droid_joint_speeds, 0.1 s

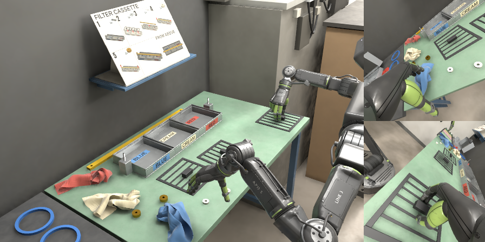R joints 43 62 -34 74 104 -91 -82, 448 -408 23, 0 0 -100, 10 99 0, 40, tips 15 19 124, 24 74 125, 7 75 125, -10 41 63, -22 40 57. L joints 7 69 13 118 65 -83 22, 424 410 131, 0 0 -100, -100 0 0, 96, tips 15 12 123, 21 -106 124, 4 -106 125, -13 -107 122, -28 -104 102. Torso joints 364. Base. Camera -14 1237 915, 48 -74 -48, -85 -52 -5

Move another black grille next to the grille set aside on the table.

[0.00, 0.00, 0.00, 0.00, 0.00, 0.00, 0.00, 0.58, 0.000, 0.000, 0.000, 0.000, 0.000, 0.000, 0.000, 0.000, 0.000, 0.000, 0.000, 0.016, -0.003, 0.000, 0.015, 0.00, 0.00, 0.00, 0.00, 0.00, 0.00, 0.00, 0.00, 0.000, 0.000, 0.000, 0.000, 0.000, 0.000, 0.000, 0.000, 0.000, 0.000, 0.000, 0.000, 0.000, 0.000, 0.000, 0.000, 0.000, 0.000, 0.00]
